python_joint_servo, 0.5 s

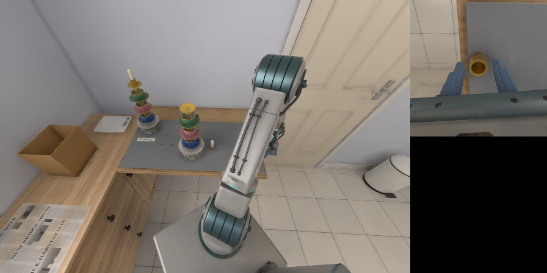R joints 56 34 -11 119 13 28 -49, 244 -398 873, 0 0 -100, 47 88 0, 43. Torso joints 543. Base. Head -31 48. Camera -9 109 1554, 58 -35 -74, -52 -86 0
arm.servo_j([0.981, 0.598, -0.191, 2.069, 0.228, 0.496, -0.852])
arm.gripper.move(0.043)
torso.move(0.543)
base.move(0.000, 0.000, 0.000)
head.move(-0.541, 0.831)

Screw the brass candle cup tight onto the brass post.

arm.servo_j([0.986, 0.628, -0.182, 2.071, 0.234, 0.459, -0.856])
head.move(-0.539, 0.831)
